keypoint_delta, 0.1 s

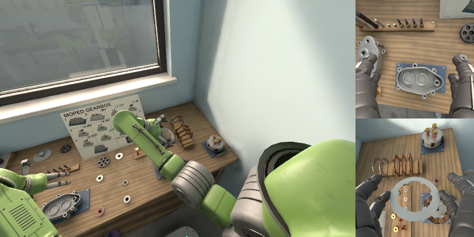R -51 547 427, 55 75 37, 41 15 -90, 114, tips 18 -65 147, 18 65 147, -18 53 149, -18 -54 149. L -553 608 196, -29 91 30, 89 15 43, 126, tips 18 74 147, 18 -74 147, -18 -74 147, -18 74 147. Base. Camera 772, 0 72 70, 100 0 0

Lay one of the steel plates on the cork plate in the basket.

R483556446479474523541452559t500500500m500494501r500505501 L500500500500500499500500499 B500500500
